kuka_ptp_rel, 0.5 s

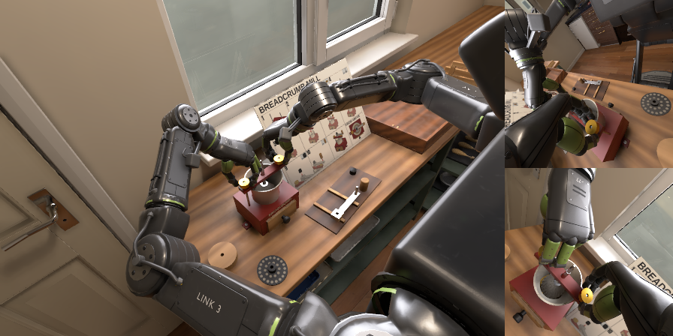R joints 81 33 -77 113 53 -84 63, 493 -59 179, 0 0 -100, 97 24 0, 23, tips 15 26 125, 24 65 125, 6 65 126, -10 42 56, -22 42 51. L joints 76 22 -61 71 105 -97 -71, 494 65 180, 1 1 -100, 52 86 1, 24, tips 14 -27 125, 24 -66 125, 6 -66 126, -10 -43 56, -22 -42 51. Torso joints 425. Base. Camera 63 296 682, 62 -38 -69, -62 -77 -13

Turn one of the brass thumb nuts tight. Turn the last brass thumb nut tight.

R: PTP_REL {A1 -0.56, A2 3.70, A3 2.39, A4 -14.02, A5 35.36, A6 17.26, A7 -69.55}
R: GRIP(33.2)
R: SET_thumb({thumb_x 0.0, thumb_y -3.1, thumb_z 0.2})
R: SET_index({index_x 0.2, index_y 4.4, index_z 0.2})
R: SET_middle({middle_x 0.2, middle_y 5.3, middle_z 0.2})
R: SET_ring({ring_x 0.2, ring_y -1.8, ring_z 5.9})
R: SET_little({little_x 0.1, little_y -2.2, little_z 4.7})
L: PTP_REL {A1 -4.07, A2 12.76, A3 -0.60, A4 26.58, A5 -21.88, A6 22.60, A7 58.93}
L: GRIP(33.8)
L: SET_thumb({thumb_x 0.6, thumb_y 4.2, thumb_z 0.2})
L: SET_index({index_x 0.1, index_y -3.0, index_z 0.1})
L: SET_middle({middle_x 0.0, middle_y -4.6, middle_z -0.3})
L: SET_ring({ring_x 0.3, ring_y 2.1, ring_z 7.0})
L: SET_little({little_x -0.1, little_y 1.7, little_z 4.4})
SET_torso({t1 -1.4})
